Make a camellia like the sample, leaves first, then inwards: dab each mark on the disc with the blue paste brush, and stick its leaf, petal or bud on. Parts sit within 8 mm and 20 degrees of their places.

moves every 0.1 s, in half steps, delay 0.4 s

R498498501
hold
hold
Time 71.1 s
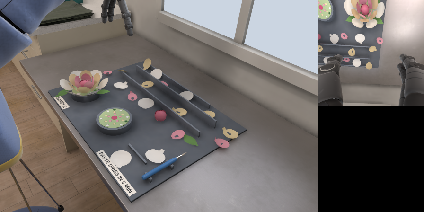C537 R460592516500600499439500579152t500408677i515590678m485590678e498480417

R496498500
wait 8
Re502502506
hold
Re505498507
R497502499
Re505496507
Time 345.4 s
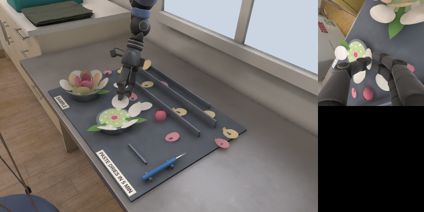C537 R468638454475583451515554583000t500490676i515511678m485510678e517493421

Rt500499500i500501500m500501500
Rt500498500i500503500m500503500
Rt500496500i500504500m500504500
Rt500495500i500505500m500505500
Rt500494500i500504500m500504500
Rm500503500
hold
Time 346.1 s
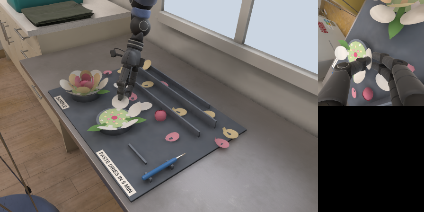C537 R468638454475583451515554583001t500489677i515512678m485512678e517493421

hold
hold
hold
R497492503t500497500i500503500m500503500
R498486505t500496500i500504500m500504500
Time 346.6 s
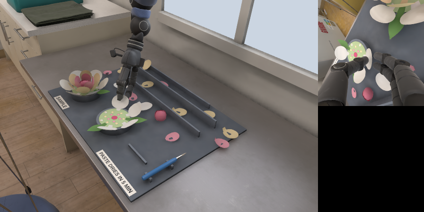C537 R468638454475583451515554583012t500482677i515517678m485517678e517493421

R497478510
R498472512
R500466515
R497460514t500503500i500497500m500497500
R484458492506502493500t500502499i500497499m500498499
R468464463513506488500t500503500i500497500m500497500e521474435
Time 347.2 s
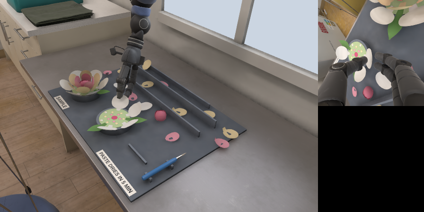C537 R468636455475583451515553583019t500479677i515520678m485520678e518492421

R451482433521512483500t500502499i500498499m500498499e526484399
R438498417526516479500t500501500i500499500m500499500e522500385
R432514409528516478500t500501500i500498500m500499500e517512383
R431524411530516479500t500499500i500501500m500501500e510524386
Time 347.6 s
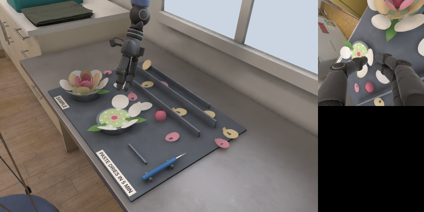C537 R468629457476585452516552584016t500480676i515519678m485519678e519487419

R433530415531518481500t500501500i500499500m500499500e503532386
R436534418530518483500t500500501i500501500e496538394
R445538428526514485500e494540405
R454538439521512489500
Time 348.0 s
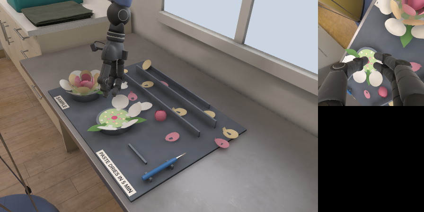C537 R457628441486594470531533589013t500482676i515517678m485517678e524486398

R467534457516508491500e488540423
R480530472509506496500m500501500e485538433
R490520487504502498500e493522451
R496510495e498506473
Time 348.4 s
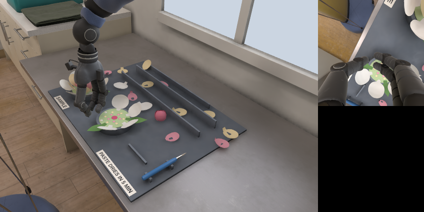C537 R446635426495599489543512589012t500482677i515517678m485517678e524494379

R498502501502500499500
hold
hold
R497500497500494500500
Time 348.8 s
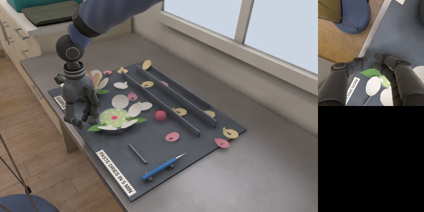C537 R440643418500600499548501588013t500482677i515518678m485517678e521502368

R497502493500488500500
R500500489500486500500
R502498488500486500500
R503498490500486500500
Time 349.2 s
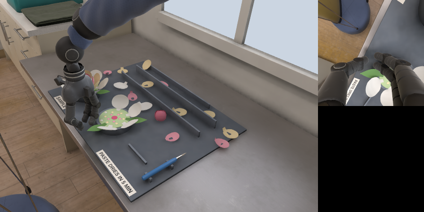C537 R440643418500600500548500587013t500482677i515518678m485517678e521502367

R503498490500488500500
R504498490500486500500
R507498486500484500500
R510498483500480500500
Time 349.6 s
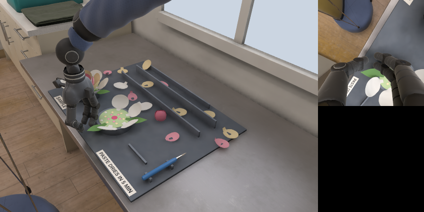C537 R440644417500600500540500592013t500482677i515518678m485517678e521502365

R512498482500474500500
R514496481500470500500e491492441
R518496480500468500500
R521498476500466500500
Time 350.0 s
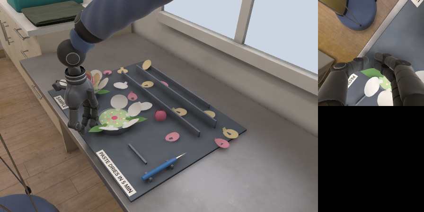C537 R442644414500600500530500595013t500482677i515518678m485517678e521501361

R525498477502464499500
R526498479502462499500
R529498482499462498500
R531498485499462498500
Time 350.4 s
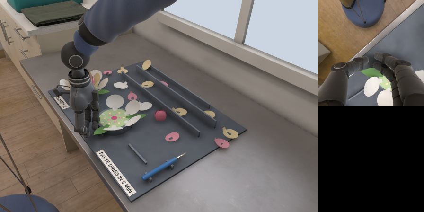C537 R446644410499600500509500600013t500482677i515518678m485517678e520499352

R531498487500462500500
R531498487500462500500
R531496492499462498500
R532496493499462498500
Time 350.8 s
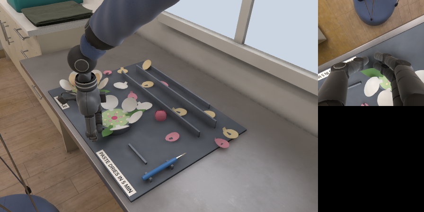C537 R452644406500600500482500598013t500482677i515518678m485517678e518495343

R533498497500462500500
R534498499500462500500e496484484
R533496502502462499500e497480488
R532496504501462497500e497486488
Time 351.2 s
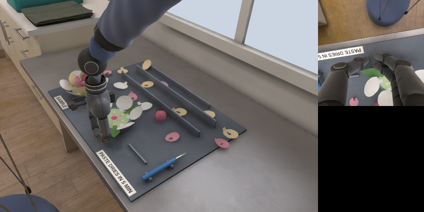C537 R458644404499600500458500591013t500482677i515518678m485517678e517491337

R533498506499462498500
R532498509500462500500
R531496513500462500500
R531496513499462498500
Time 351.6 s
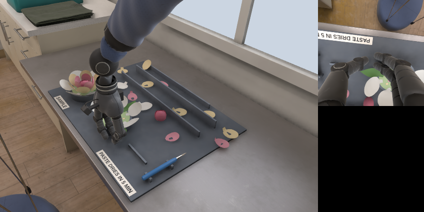C537 R466644404499600500432499573013t500482677i515518678m485517678e517488334

R528498517499462498500
R527498519500462500500
R525498520500462500500
R523496519499464498500
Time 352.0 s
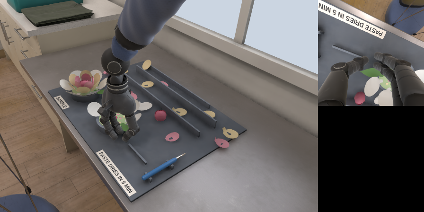C537 R474644405499600500414499551013t500482677i515518678m485517678e516487332

R521496520499468498500
R516496517500474500500
R511498515502478499500
R506498510501484497500e504496509
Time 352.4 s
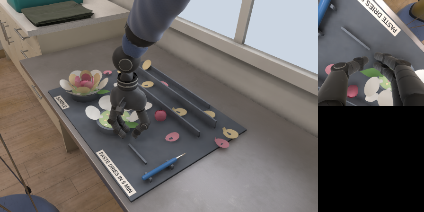C537 R480644409499600500403499525013t500482677i515518678m485517678e517486334

R505498507499488498500
R502496506500494500500
hold
hold
